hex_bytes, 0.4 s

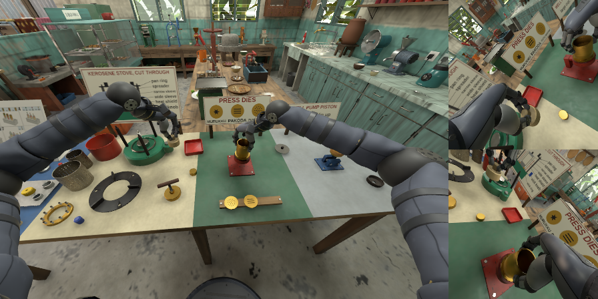R 81 421 479, 0 100 0, -68 0 73, 48, tips 13 16 124, 24 78 125, 6 79 125, -10 40 63, -21 39 56. L -203 355 464, 0 100 0, -36 0 -93, 9, tips 16 -35 124, 24 -58 125, 6 -60 125, -10 -43 56, -22 -42 51. Base. Camera 568, 0 68 73, 100 0 0

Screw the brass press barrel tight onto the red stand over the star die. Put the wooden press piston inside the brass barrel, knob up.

80480180380880CD86AC483082D7F48047DE7FB8067D27F78027FE7E07F98037E3800800800800800800FFF800800800800800800800800800800800800800800800800800803
